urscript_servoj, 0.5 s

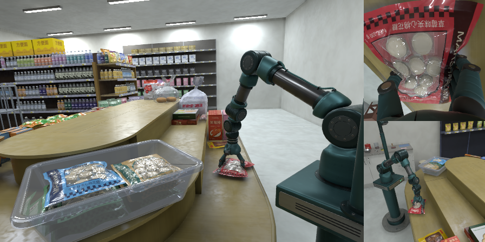R joints 9 55 105 0 20 -34, 566 -88 20, -1 -1 -100, 91 42 -1, 98, tips 0 -56 148, 35 62 149, 12 60 149, -12 61 149, -35 61 149. Camera -166 800 534, 79 -58 -20, -60 -80 -4
servoj([0.1551, 0.9671, 1.8321, 0.0073, 0.3495, -0.5883])
rq_move(56)
set_thumb([0.000, -0.056, 0.148])
set_index([0.035, 0.062, 0.149])
set_middle([0.012, 0.060, 0.149])
set_ring([-0.012, 0.061, 0.149])
set_little([-0.035, 0.061, 0.149])

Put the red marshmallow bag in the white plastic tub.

servoj([0.1560, 0.9347, 1.8511, -0.0012, 0.3538, -0.5860])
rq_move(108)
set_thumb([0.000, -0.037, 0.147])
set_index([0.035, 0.052, 0.149])
set_middle([0.012, 0.051, 0.149])
set_ring([-0.012, 0.052, 0.149])
set_little([-0.035, 0.051, 0.149])
